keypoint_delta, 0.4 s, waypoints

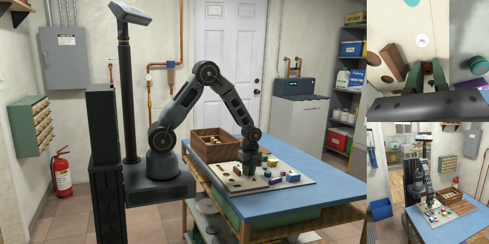R 296 524 1042, 0 100 0, 96 0 27, 20. Base. Camera 561, 0 26 96, 100 1 0

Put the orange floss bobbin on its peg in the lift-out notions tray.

R500500500489500497512500503 B500500500
